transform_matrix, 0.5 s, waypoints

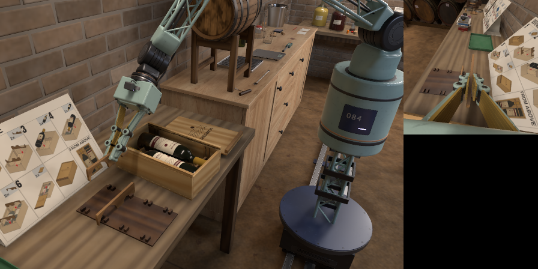R 861 -675 165, 72 -1 -69, -2 -100 -1, 7. Camera 1475 -87 730, -78 -36 -52, -44 90 3
matrix: 0.691 -0.023 0.722 0.861 -0.021 -1.000 -0.012 -0.675 0.722 -0.007 -0.692 0.165; gripper: 0.007

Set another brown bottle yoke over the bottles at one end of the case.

matrix: 0.675 -0.057 0.735 0.715 -0.063 -0.998 -0.020 -0.541 0.735 -0.033 -0.678 0.176; gripper: 0.000
